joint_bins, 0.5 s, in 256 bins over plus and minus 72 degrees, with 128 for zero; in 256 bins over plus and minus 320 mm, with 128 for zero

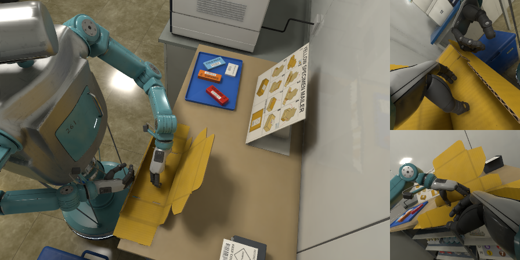R joints -32 16 -17 125 66 -24 11, 277 -34 899, 11 94 -32, 99 -12 1, 10, tips 15 33 124, 21 60 126, 4 57 125. L joints 41 21 -57 101 56 -67 -32, 400 -11 867, 11 -1 -99, -2 100 -1, 66, tips 15 -6 124, 20 -87 125, 4 -87 125. Torso joints 347. Base. Camera 570 -396 1843, -8 54 -84, 96 26 7

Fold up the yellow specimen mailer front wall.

135 122 132 127 110 116 138 38 128 128 128 128 128 128 128 129 128 128 128 128 128 128 128 128 134 128 127 128 128 128 128 128 128 128 128 128 128 128
